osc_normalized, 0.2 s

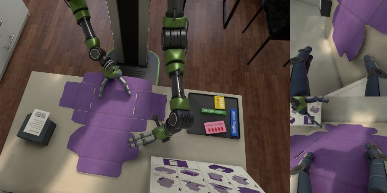R 456 7 16, 94 23 -23, 25 -97 7, 126, tips 0 -75 145, 12 74 147, -12 74 146. L 703 168 87, 42 -80 -43, -20 38 -90, 126, tips 0 75 146, 12 -74 147, -12 -74 147. Base. Camera 879 194 1034, -39 -3 -92, -12 99 2

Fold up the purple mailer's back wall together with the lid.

[0.000, 0.000, 0.000, 0.000, 0.000, 0.000, -1.00, 0.000, 0.007, 0.006, 0.000, 0.000, 0.000, 0.000, 0.000, 0.000, -0.001, -0.003, -0.002, 0.000, 0.000, 0.000, -1.00, 0.000, 0.000, 0.000, 0.000, 0.000, 0.000, 0.000, 0.000, 0.000, 0.000, 0.000, 0.000]
